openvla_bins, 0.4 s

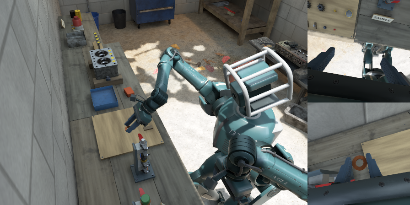R -117 113 1152, -68 66 32, -26 -62 74, 34. L 213 274 738, 0 76 65, -29 -62 73, 110. Base. Camera 1844, 0 -76 -65

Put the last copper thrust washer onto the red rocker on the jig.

178 123 83 129 119 121 53 128 128 128 128 128 128 255 128 128 128
